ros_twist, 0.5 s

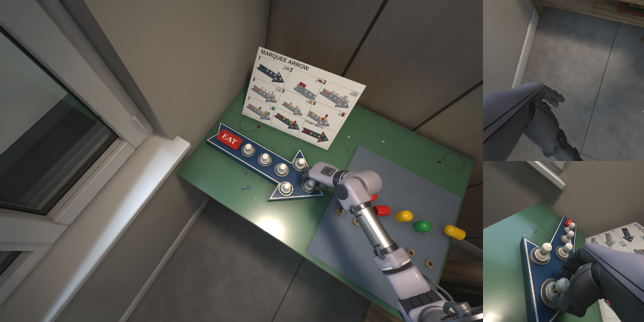R 368 -331 896, 0 0 -100, 84 54 0, 36, tips 15 21 124, 23 72 126, 5 72 125, -11 40 66, -27 38 60. L -169 258 660, -79 -9 -61, -61 -3 79, 96, tips 15 12 123, 26 -105 124, 5 -106 125, -16 -106 122, -40 -102 103. Base. Camera 214 -15 1733, 35 -10 -93, -27 -96 0

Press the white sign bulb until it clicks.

right_twist: {linear: {x: -0.001, y: -0.003, z: 0.000}, angular: {x: 0.00, y: 0.00, z: 1.93}}
right_gripper: {position: 0.022}
right_thumb: {thumb_x: 0.000, thumb_y: 0.016, thumb_z: 0.000}
right_index: {index_x: -0.003, index_y: -0.019, index_z: 0.000}
right_middle: {middle_x: 0.000, middle_y: -0.016, middle_z: 0.000}
right_ring: {ring_x: 0.000, ring_y: 0.000, ring_z: 0.000}
right_little: {little_x: 0.000, little_y: 0.000, little_z: 0.000}
left_twist: {linear: {x: 0.000, y: 0.000, z: 0.000}, angular: {x: 0.00, y: 0.00, z: 0.00}}
left_gripper: {position: 0.096}
left_thumb: {thumb_x: 0.000, thumb_y: 0.000, thumb_z: 0.000}
left_index: {index_x: 0.000, index_y: 0.000, index_z: 0.000}
left_middle: {middle_x: 0.000, middle_y: 0.000, middle_z: 0.000}
left_ring: {ring_x: 0.000, ring_y: 0.000, ring_z: 0.000}
left_little: {little_x: 0.000, little_y: 0.000, little_z: 0.000}
cmd_vel: {linear: {x: 0.000, y: 0.000}, angular: {z: 0.000}}
